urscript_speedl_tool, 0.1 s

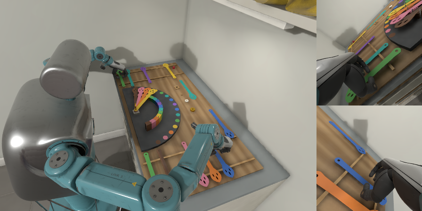R 271 682 445, 0 100 0, 95 0 31, 13, tips 18 27 107, 17 67 108, 6 43 74. L -254 700 1058, 0 100 0, -95 0 -32, 7, tips 18 -30 106, 18 -61 108, 7 -43 71. Base. Camera 719, 1 67 74, 100 -1 0

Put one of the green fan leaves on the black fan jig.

speedl(in_tool([0.000, 0.000, 0.000, 0.00, 0.00, 0.00]), a=5) # right
rq_move(222) # right
set_thumb([0.000, 0.000, 0.000]) # right
set_index([0.000, 0.000, 0.000]) # right
set_middle([0.000, 0.000, 0.000]) # right
speedl(in_tool([0.032, -0.004, -0.153, 0.01, 0.01, 0.09]), a=5) # left
rq_move(241) # left
set_thumb([0.000, 0.000, 0.000]) # left
set_index([0.000, 0.000, 0.000]) # left
set_middle([0.000, 0.000, 0.000]) # left
set_base([0.000, 0.000, 0.00])
